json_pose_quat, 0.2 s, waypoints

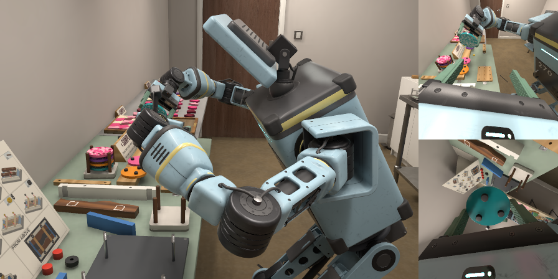R 502 -221 255, 30 87 -40, -80 0 -60, 91. L 457 62 297, -20 -95 -24, -95 24 -19, 104. Base. Camera 448 1102 604, -10 -94 -32, -100 10 2
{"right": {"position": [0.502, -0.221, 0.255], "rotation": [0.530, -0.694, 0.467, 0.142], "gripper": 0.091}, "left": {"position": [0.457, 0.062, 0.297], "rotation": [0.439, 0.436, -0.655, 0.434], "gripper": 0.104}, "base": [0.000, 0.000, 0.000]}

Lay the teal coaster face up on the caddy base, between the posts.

{"right": {"position": [0.489, -0.172, 0.285], "rotation": [0.607, -0.700, 0.337, 0.164], "gripper": 0.081}, "left": {"position": [0.464, 0.033, 0.310], "rotation": [0.476, 0.473, -0.573, 0.471]}, "base": [0.001, 0.001, 0.000]}
